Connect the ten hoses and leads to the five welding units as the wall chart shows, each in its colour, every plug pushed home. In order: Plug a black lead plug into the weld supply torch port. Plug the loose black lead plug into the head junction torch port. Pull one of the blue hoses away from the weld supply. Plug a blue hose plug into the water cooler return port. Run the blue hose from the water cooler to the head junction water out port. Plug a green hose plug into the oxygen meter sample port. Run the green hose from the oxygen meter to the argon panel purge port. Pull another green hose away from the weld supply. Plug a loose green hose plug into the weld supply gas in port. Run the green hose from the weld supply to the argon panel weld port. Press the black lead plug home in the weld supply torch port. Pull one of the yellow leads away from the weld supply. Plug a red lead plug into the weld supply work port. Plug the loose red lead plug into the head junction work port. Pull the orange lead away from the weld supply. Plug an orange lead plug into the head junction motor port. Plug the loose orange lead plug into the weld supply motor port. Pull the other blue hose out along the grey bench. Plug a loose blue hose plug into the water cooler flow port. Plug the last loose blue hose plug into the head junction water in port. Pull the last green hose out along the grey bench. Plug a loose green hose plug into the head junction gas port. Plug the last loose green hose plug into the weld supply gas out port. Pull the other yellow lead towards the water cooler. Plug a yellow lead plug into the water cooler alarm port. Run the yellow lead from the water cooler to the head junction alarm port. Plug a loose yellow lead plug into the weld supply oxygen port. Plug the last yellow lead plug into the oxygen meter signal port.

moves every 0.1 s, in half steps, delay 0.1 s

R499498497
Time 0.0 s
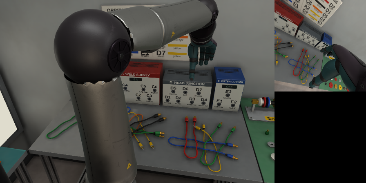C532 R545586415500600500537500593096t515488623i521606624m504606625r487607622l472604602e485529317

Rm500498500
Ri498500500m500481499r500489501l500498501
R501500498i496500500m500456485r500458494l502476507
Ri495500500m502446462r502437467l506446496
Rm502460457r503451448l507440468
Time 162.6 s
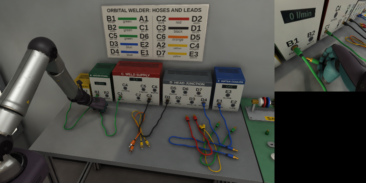C532 R436694513490591539597500524000t518535606i519555608m507544571r490540563l479539556e411573437

R498458499m500500497l500500498
R499464497t500502499i500497499m500500497r500501497l500500498
R501476498r500501499l500501499
Rt500503499r500502499l500501500
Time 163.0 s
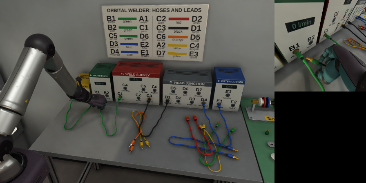C532 R436689513490591539597500523000t518535606i519555608m507544567r490540560l479540554e410569435

R501496498m500500501r500501500
hold
hold
R503496495503520499500t500504498
R508492491504542501500i500496498m500500499
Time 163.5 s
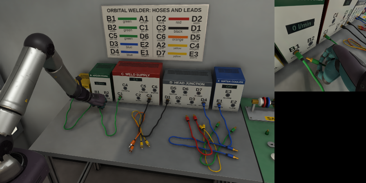C532 R436688513490591539597500523000t518535607i519555608m507544568r490541560l479541554e410569435

R519490489506566499500
R531490489504576501500
R533498508503560499500t500505498i501496498m500500499r499501499l500500499
R529504529i501495497m500501498r499501498l500500498
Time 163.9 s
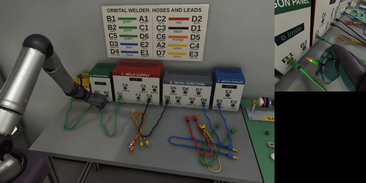C532 R439687512502590543600500495000t518535607i519554608m507544567r490541560l479541554e408570437

R521506530t501504498i501496498
hold
R506500506t500504498m500500501l501500501
Rr500500501
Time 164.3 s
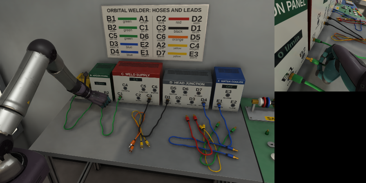C532 R443688516509590543598500480000t518536607i519554608m507545565r490542558l478541552e409576440

hold
hold
R501496503
R501492506
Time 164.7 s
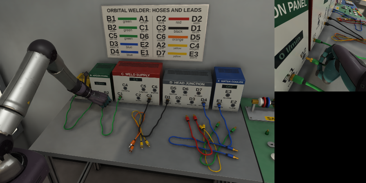C532 R444688516509590543598500480000t518536607i519554608m507545566r490542559l479541553e409576440

hold
R502494501
hold
hold
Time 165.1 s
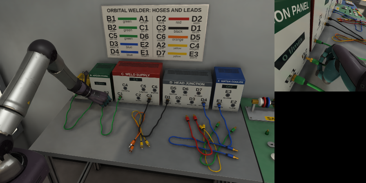C532 R444687517509590543598500480000t518536607i519554608m507545566r490542559l479541553e409576440

hold
R501498498
R503496499
R505496503
R504496508
R501494510
R499490509
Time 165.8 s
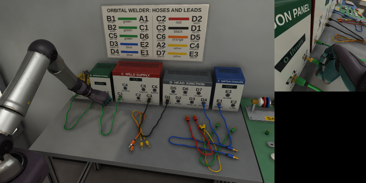C532 R444686518509590543598500480000t518536607i519554608m507545566r490542559l479541553e410576440

R500488512
R499488516
R500492514t501505497i501495497m500500499r500500499l500500499
R500494512502500501500t501506497i501494496m500500498r500500498
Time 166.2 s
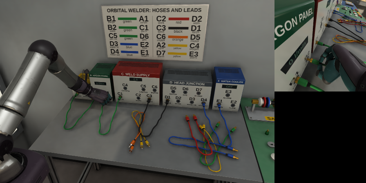C532 R444685519509590542598500479000t517536607i519555609m507545566r490542559l479541553e410576440

Ri501493496l500501498
Rt502507497i501492495m500500498r500501498
Rt503508497
hold
R501498503t503510496i502490494
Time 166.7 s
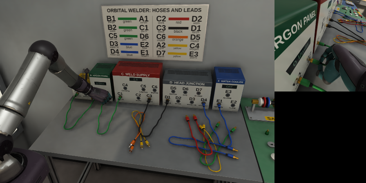C532 R444685521509590543598500479000t516536606i518555609m507545563r490543556l478542551e410577440

R500498507t503515492i503485490m500500501
R500496512t504519489i504482487
R499494516m499500500
R498492521i504481486
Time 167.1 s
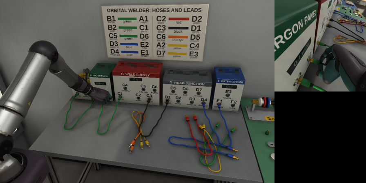C532 R444685521509590542598500479000t515537606i519556609m507545564r490543556l478542551e410577440

R498492525t505518489
R497490529
R499490531
R500490526
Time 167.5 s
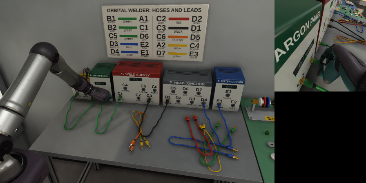C532 R444685523509590542598500478000t514538605i518555609m506545563r490543556l478542551e410579441

hold
R499490523
R501494510
R504496498
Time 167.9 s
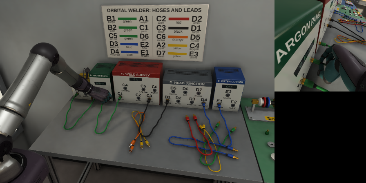C532 R444685523509590542598500478000t514538605i518556609m506545563r490543556l478542551e410580441

R503496492
R501496491
hold
hold
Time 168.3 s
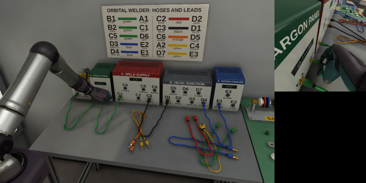C532 R444685522509590543598500479000t515538606i519555609m506545563r490543556l478542551e410578441

hold
hold
R501496498t504515490i503484488m501500500
R502496501t503507496i502493494m500501503r500498503l501499503
Rt502497501i499504498m500500506r500498507l501497505
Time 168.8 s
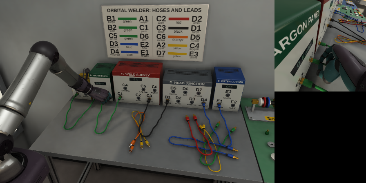C532 R444685522509590543598500479000t516538606i519555609m506545563r490543556l478542551e410578440

Rt502493502i499508499m500498509r500498508l500499504
Rt502493502i499507499m500499508l500499502
Rt501495500i499505500m500499504r500499503l500500502
Rt500499499i499501500m500500502r500500502
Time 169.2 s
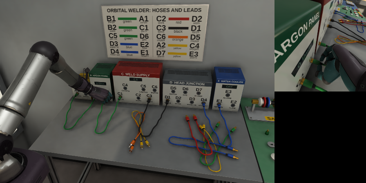C532 R444685522509590543598500479005t518532607i518562607m506543572r490540564l478540556e411578440

Rl500500502
R501496498
R501480498l501500502
R502462494
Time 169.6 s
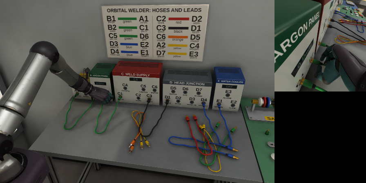C532 R445685522509590543598500479007t518531606i518563608m506543574r490540566l478539558e411578440

R505446467
R509442439
R514446413
R515454400e494424443
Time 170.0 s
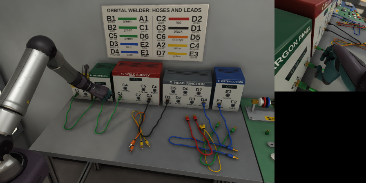C532 R445677517509590543598500479007t518531606i518563608m506543574r490540566l479539560e411571436

R514466409
R512476427
R506486454
hold
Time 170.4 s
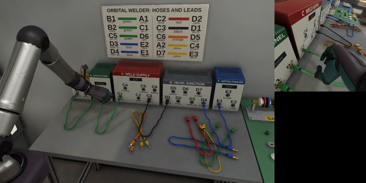C532 R448672504509590543598500479007t518531606i518563608m506543574r490540566l479539560e410560428

hold
hold
hold
B500499500
B500494500
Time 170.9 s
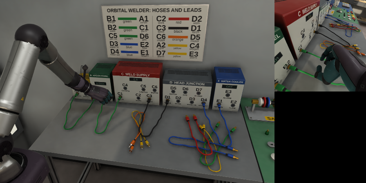C532 R448671502509590543598500479007t518531606i518563608m506543574r490540566l479539560e410559426

B500486500
B500475500
B500465501
B500457501
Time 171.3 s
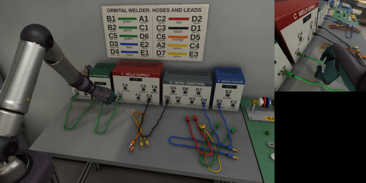C532 R455671501509590543598500479007t518531606i518563608m506543574r490540566l479539560e416559425

B499449501
B499443500
B500438501
B500435501
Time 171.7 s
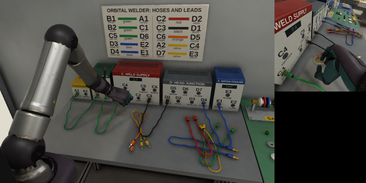C532 R478671496509590543598500479007t518531606i518563608m506543574r490540566l479539560e437559421

B500434501
B499434501
R499498497 B499435501
B500438501
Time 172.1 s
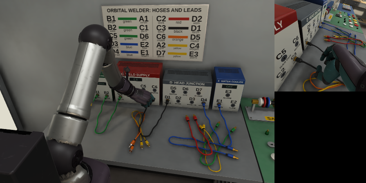C532 R506671490509590543598500480007t518531606i518563608m506543574r490540566l479539560e465559415

B500443500
B500450500
B500457501
B500465501
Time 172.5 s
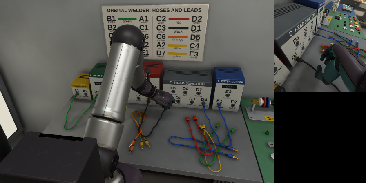C532 R530671485508590543598501480007t518531606i518563608m506543574r490540566l479539560e490559410

B499475500
B500485500
hold
hold
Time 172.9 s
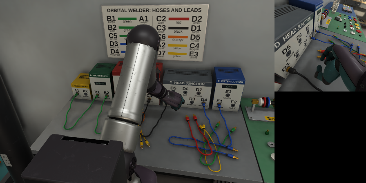C532 R539671484508590543598501480007t518531606i518563608m506543574r490540566l479539560e502559408

hold
hold
hold
R476502504494480501500
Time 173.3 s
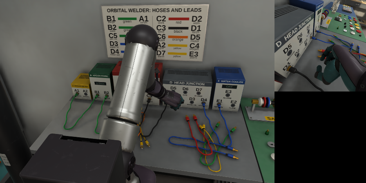C532 R539671484508590543598500480007t518531606i518563608m506543574r490540566l479539560e502559408

R449504512487456501500
R418504523479424498500
R400504532473398497500
R390502536476378494500
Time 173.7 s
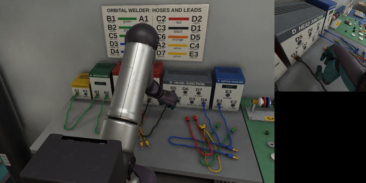C532 R530672486498593537600500506007t518531606i518563608m506543574r490540566l479539560e501557407

R389500537483366493500
R389500537495360497500
R388502539502358504500
R390520540507362514500
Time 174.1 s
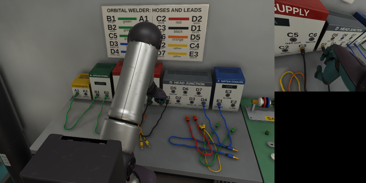C532 R512673492480596520570500571007t518531606i518563608m506543574r490540566l479539560e504556404

R396538542510370521500e578578534
R419552536507396522500e567594547
R444556530507426519500
R467542517504458512500
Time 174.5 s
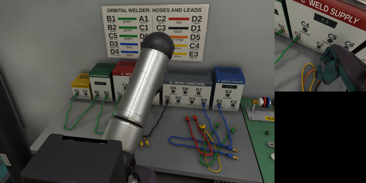C532 R495679498463593503510501599007t518531606i518563608m506543574r490540566l479539560e513565408

R486524507502480508500
hold
R498502499
hold
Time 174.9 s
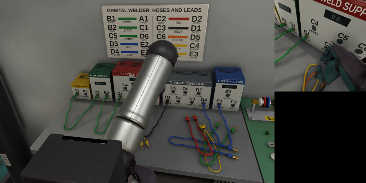C532 R492683500459591499497500600007t518531606i518563608m506543574r490540566l479539560e517573412

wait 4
R498498499
hold
hold
R492512502
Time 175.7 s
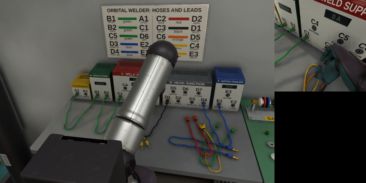C532 R492683500459591499497500600007t518531606i518563608m506543574r490540566l479539560e517573412

R484526506
R480542508
R480548508
R485548505
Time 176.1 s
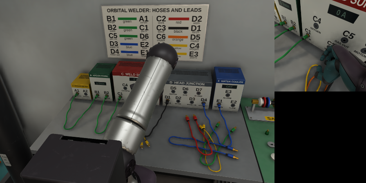C532 R490687501459591499497500600007t518531606i518563608m506543574r490540566l479539560e517576414

R492544502
R497530501500500500500
R503518499
hold
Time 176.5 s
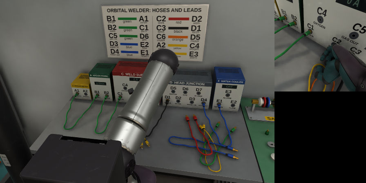C532 R487693502460592499497500600007t518531606i518563608m506543574r490540566l479539560e519581417

hold
hold
Rt500505500i501495500
hold
Ri501495500
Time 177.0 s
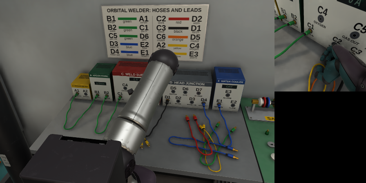C532 R487694502461592499497500600006t518532606i518562608m506543574r490540566l479539560e519582417

Ri500495500
Ri500495500
Rt499502500i500495500
Rt500503500i501495500
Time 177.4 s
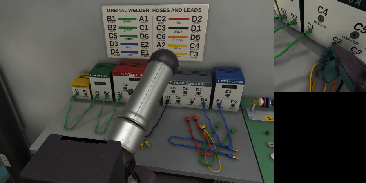C532 R487694502461592499497500600000t518536607i519555608m506543574r490540566l479539560e519582417

Rt500503500i501495499
Rt500504500i501495499
R507496497t500505499
R507486497t500503499i500498499
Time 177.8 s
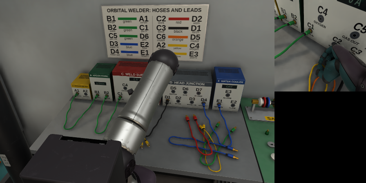C532 R487694502461592499497499600000t518537607i519551609m506543574r490540566l479539560e519582417

R507470497t500504497i500496497m500500499r500500499
R507452497t500507495i501493495m500500497r500500497l500500498
R504442498t501510494i502491494
R499444497t500507496i501493496m500500497r500500497l501500497
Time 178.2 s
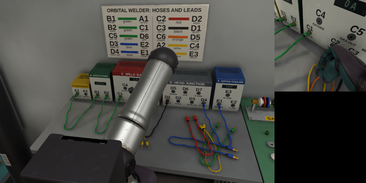C532 R488690502460592499497500600000t518538607i519551609m506543573r490540565l479539559e518579416

R497460498t500505497i501495497m500500497r500500497
R499478497m500500497r500500497l500500498
Rm500500497r500500497l500500498
Rm500500497r500500497l500500498
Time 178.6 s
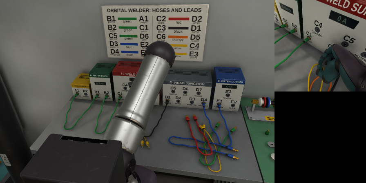C532 R488684502459591499497500600000t518538607i519551609m507543569r490540562l479539556e515574414

Rr500501498l500501498
Rm500501498
R499494497t500506496i501494496r500501499l500501499
R496472495504502501500t500507496m500501498r500501498l500501499
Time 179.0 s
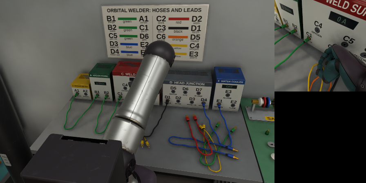C532 R488683502459591499497500600000t518538607i519551609m507544566r490541559l479540553e515573414

R492444487510504499500i502493496l500501498
R486406481517506499500t501508496m500500498
R481378474522508500500r499501499
R478358469523510501500i497495496
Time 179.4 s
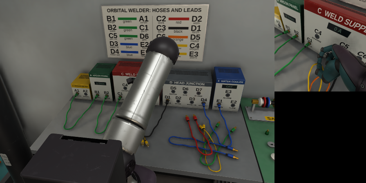C532 R487674501459591505499494600000t519538608i524549608m507545564r490542557l478541551e517569409

R474352464523510501500r500501499
R471354460522510500500t501508496i499495497r500501499
R470360459521510502500t502509495i501493495
R468370458519508500500t502510495i502492495m500501500
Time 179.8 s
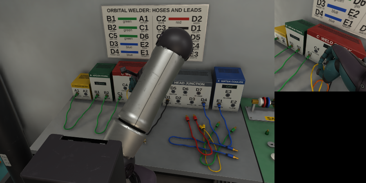C532 R483650496460590519505481598000t516540607i519549608m507544563r490543556l478541551e523558393

R468380458518506502500t502511494i502491494
R468392458516506501500t502511493i502490492e517474423
R469400460516506501500t503513493i503489492e511476428
R470402461514506500500t503513492i503488491e497470431
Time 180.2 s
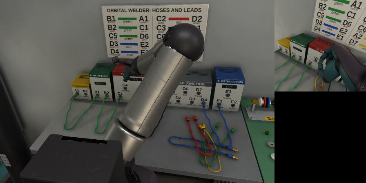C532 R478631490460587530510472595000t516540606i520549607m507545563r490543556l478541551e527551379

R474402466512506500500t502510495i501493495r500500501e472460434
R479406474509504501500m500499501l500500501e426438437
R485414483t502508496i501494496m500499500r500500499l500501500e369418445
R492420490504500501500t502503498i500498498m500501497r500501498l500501498e336418455
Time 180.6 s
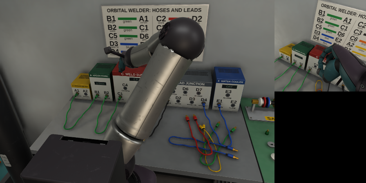C532 R474616485461585536513466593000t516541606i521549608m507545564r490543557l478542552e523545368

R494426494t501500499i499501499m500501500r500500499l501500500
R499444494m500499503r500499503l501498502
Ri500500499m500498505r500498504l501498504
Rm500499504
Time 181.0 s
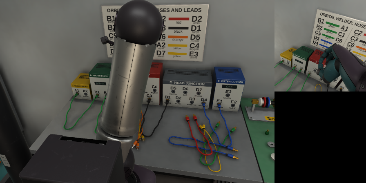C532 R473605485461584537513465593000t516540606i520551607m507544564r490542557l479541552e500534361

Rr500500502
Rr500500501
Rm500500501
hold
Rt501502499i500498500
hold
R502500497
Ri500499499
hold
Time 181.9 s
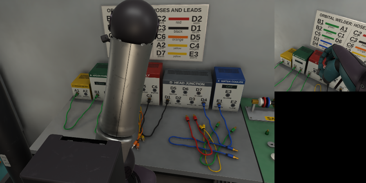C532 R473605485461584537513465593000t517540606i520551608m507544568r490541560l479540554e498533361

hold
hold
R499498497490500501500t501501499i500500499r500500501l500500501
R499498497480500501500t501496500i500505500m500500503r500500502l500500502
R498496499470502502500t500492501i499511501m500500505r500499505l500499504
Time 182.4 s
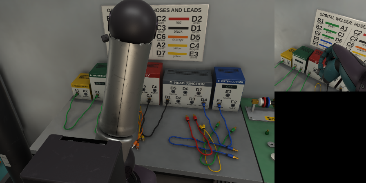C532 R473605485461585535513467594000t517540606i520552607m507544568r490541561l478540555e497533361

R501498498466502501500t500491501i498511501m500500506l500499504
R504500498463502502500r500499503
R505502496463504502500i499502500
R505510496466506501500r500500501
